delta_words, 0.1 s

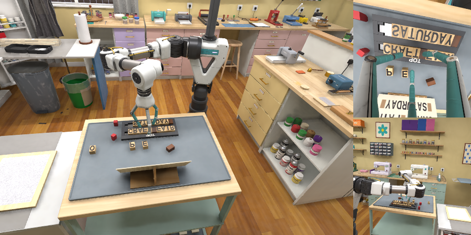R -108 654 717, 2 100 3, 98 -1 -19, 64, tips 0 -36 199, 35 20 200, -34 19 199. Base. Camera 721, 4 63 78, 100 -6 0

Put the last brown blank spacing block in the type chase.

R right 51 near 36 tipnear 1 cw 20 close 4t500500500i497498500m502499500 B500500500
